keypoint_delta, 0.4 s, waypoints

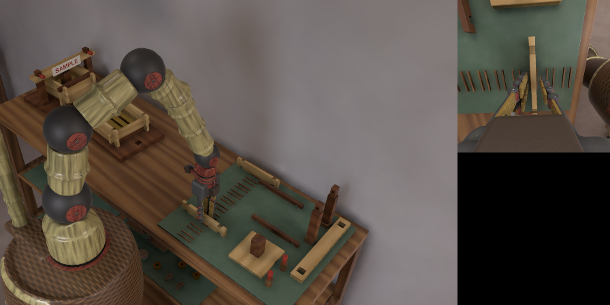R -14 1308 1161, 0 100 -1, -63 0 -77, 28. Base. Camera 2161, 3 66 75, 100 -5 0

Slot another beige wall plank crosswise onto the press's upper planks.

R501500501486500484513500516 B500500500
